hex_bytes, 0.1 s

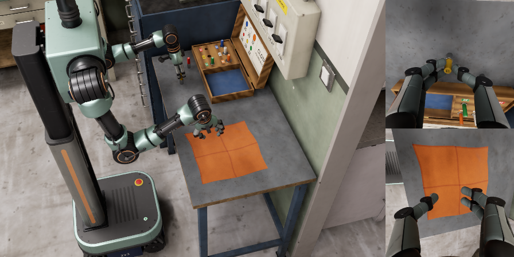R 31 1322 1098, 17 95 26, 94 -23 23, 43, tips 0 -31 145, 12 29 146, -12 29 146. L -102 1403 1549, 15 99 -1, -22 5 97, 9, tips 0 12 146, 12 -15 147, -12 -14 147. Base. Camera 2267, -2 76 65, 100 3 0

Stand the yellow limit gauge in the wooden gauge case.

800800800800800800A7A8008008008008008008008008007FF7FC804800800800FFF800800800800813800800800800800800800
